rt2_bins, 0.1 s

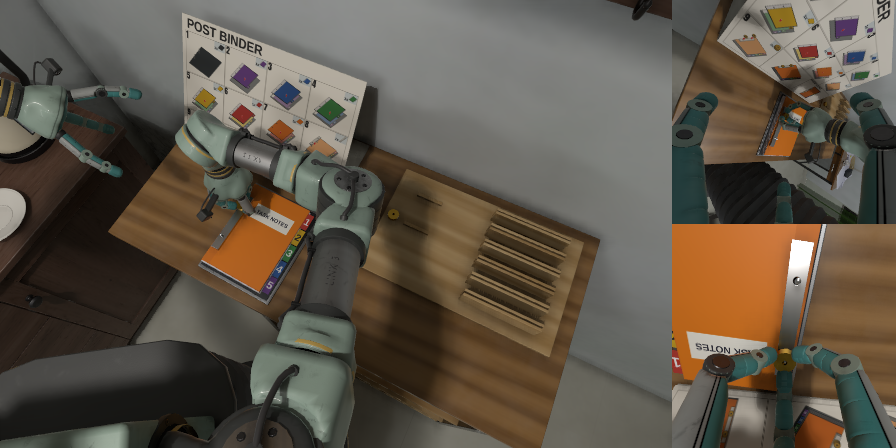R 529 -119 53, -2 -2 -100, 86 51 -3, 19, tips 0 -17 145, 16 9 146, -15 9 145. L 619 65 234, 2 -71 -71, 42 -64 65, 142, tips 0 82 147, 71 -41 147, -71 -41 147. Base. Camera 99 -289 866, 40 -3 -92, -14 -99 -3

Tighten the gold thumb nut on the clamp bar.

0 128 128 128 128 128 128 222 128 126 129 132 129 130 125 130 129 128 128 128 128 128 128 0 128 128 128 128 128 128 128 128 128 128 128 128
